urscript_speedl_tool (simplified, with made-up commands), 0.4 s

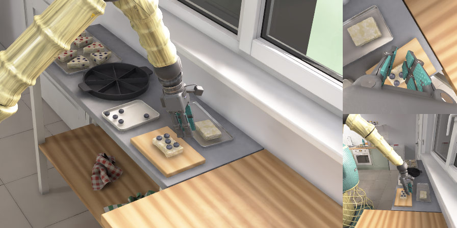R 98 1014 1505, 30 95 -3, -27 6 -96, 25. Base. Camera 1105, 3 54 84, 100 -5 0

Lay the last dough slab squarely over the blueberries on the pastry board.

speedl(in_tool([0.050, -0.168, 0.028, -0.07, -0.30, 1.13]), a=5)
rq_move(106)
set_base([0.000, 0.000, 0.000])
